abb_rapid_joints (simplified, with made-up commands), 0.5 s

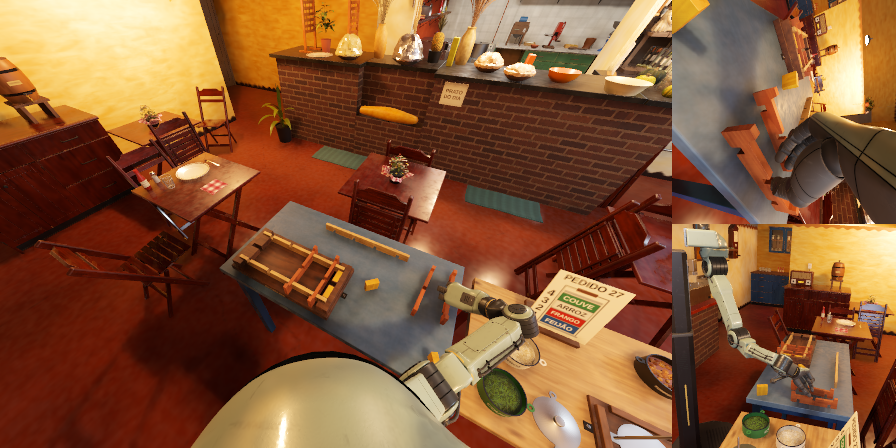R joints 69 29 66 50 -90 -135, 450 -502 71, 48 -34 -81, 58 82 0, 22, tips 19 36 148, 30 76 150, 8 77 150, -14 48 79. Torso joints 745. Base. Head -7 46. Camera 110 -10 887, 69 -8 -72, -12 -99 0
MoveAbsJ [69.4,28.5,65.6,49.8,-89.7,-134.8], v10, fine, tool0;
g_MoveTo 21.5;
Set_thumb [19.1,35.9,148.2];
Set_index [30.4,76.4,149.6];
Set_middle [8.1,76.6,149.6];
Set_ring [-13.6,48.4,79.5];
Set_torso [745.2];
Set_base [0.0,0.0,0.0];
Set_head [-7.0,46.0];

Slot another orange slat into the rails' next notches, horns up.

MoveAbsJ [69.1,28.6,62.4,49.4,-87.7,-136.9], v40, fine, tool0;
g_MoveTo 25.4;
Set_thumb [19.1,33.9,148.2];
Set_index [30.4,78.4,149.6];
Set_middle [8.1,78.6,149.6];
Set_ring [-13.6,48.3,79.0];
